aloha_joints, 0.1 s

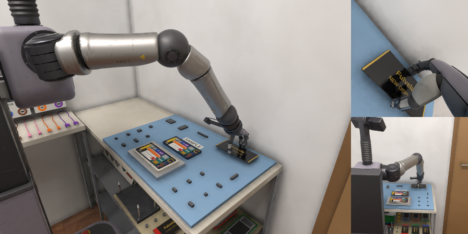R joints 100 35 13 66 52 -4 -89, 595 -338 35, 0 0 -100, 100 0 0, 68, tips 12 1 104, 20 81 105, 5 82 105, -8 34 55. Torso joints 795. Base. Camera -28 -756 486, 56 72 -40, 78 -62 -2
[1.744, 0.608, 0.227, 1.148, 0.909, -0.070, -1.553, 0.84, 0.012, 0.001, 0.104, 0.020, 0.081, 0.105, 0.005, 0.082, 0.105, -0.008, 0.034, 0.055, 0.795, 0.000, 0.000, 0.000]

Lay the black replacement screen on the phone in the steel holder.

[1.744, 0.607, 0.226, 1.147, 0.909, -0.071, -1.552, 0.80, 0.012, 0.002, 0.104, 0.020, 0.082, 0.105, 0.006, 0.076, 0.105, -0.008, 0.034, 0.055, 0.795, 0.000, 0.000, 0.000]
